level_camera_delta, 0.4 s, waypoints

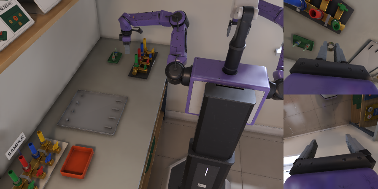R 582 755 1350, 0 100 0, -97 0 26, 94. L -99 871 1362, -1 100 0, 1 0 -100, 25. Base. Camera 1046, 0 68 73, 100 1 0

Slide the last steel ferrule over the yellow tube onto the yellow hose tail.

R500500500 L580481635501505500475 B500500500
